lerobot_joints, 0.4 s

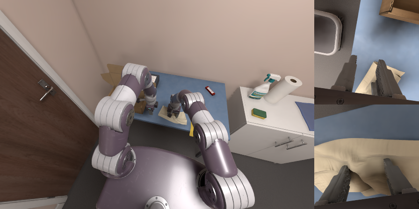R joints -24 78 10 58 -1 35 26, 516 11 815, 0 -1 -100, 3 100 -1, 62. L joints -3 38 37 82 0 22 -86, 458 171 909, 1 0 -100, 100 4 1, 37. Torso joints 814. Base. Camera 11 18 1679, 55 14 -82, 24 -97 0
{"right_j1.pos": -23.9, "right_j2.pos": 78.2, "right_j3.pos": 9.6, "right_j4.pos": 57.5, "right_j5.pos": -0.7, "right_j6.pos": 35.0, "right_j7.pos": 26.3, "right_grip.pos": 66, "left_j1.pos": -2.6, "left_j2.pos": 37.9, "left_j3.pos": 37.4, "left_j4.pos": 82.0, "left_j5.pos": 0.4, "left_j6.pos": 22.2, "left_j7.pos": -85.6, "left_grip.pos": 39, "t1.pos": 814.4, "forward.pos": 0.0, "left.pos": 0.0, "turn_left.pos": 0.0}

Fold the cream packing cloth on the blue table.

{"right_j1.pos": -23.7, "right_j2.pos": 78.6, "right_j3.pos": 9.7, "right_j4.pos": 57.3, "right_j5.pos": 0.0, "right_j6.pos": 34.7, "right_j7.pos": 25.5, "right_grip.pos": 55, "left_j1.pos": -2.5, "left_j2.pos": 38.1, "left_j3.pos": 37.2, "left_j4.pos": 81.8, "left_j5.pos": 0.3, "left_j6.pos": 22.6, "left_j7.pos": -85.6, "left_grip.pos": 39, "t1.pos": 813.9, "forward.pos": 0.2, "left.pos": 0.0, "turn_left.pos": 0.0}
